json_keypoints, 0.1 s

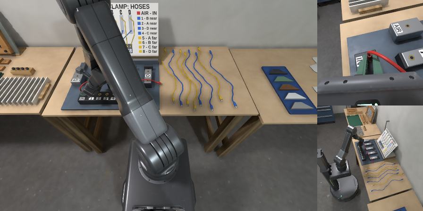R 426 411 890, 12 72 -69, 99 -16 0, 12. Base. Head 0 55. Camera -96 2 1513, 57 0 -82, 0 -100 0
{"arm": {"points": [411.9, 325.6, 972.2, 410.5, 414.1, 889.6, 442.1, 408.8, 889.6]}, "base": [0.0, 0.0, 0.000], "head": [-0.001, 0.960]}

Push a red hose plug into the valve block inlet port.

{"arm": {"points": [411.7, 325.5, 972.3, 403.5, 415.1, 889.6, 448.9, 407.5, 889.7]}, "base": [0.0, 0.1, 0.000]}
